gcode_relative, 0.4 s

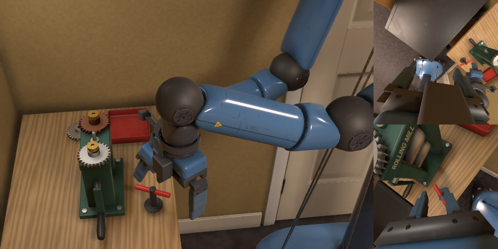R 549 -322 137, 23 -31 -92, -96 -23 -16, 40. L 636 -46 390, 0 0 -100, 0 -100 0, 94. Base. Camera 987 454 1142, -43 -59 -69, -81 58 1

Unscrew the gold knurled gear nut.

T1 G91 G1 X5.3 Y-20.8 Z30.1 A14.2 B-5.3 C-41.2 S39.7
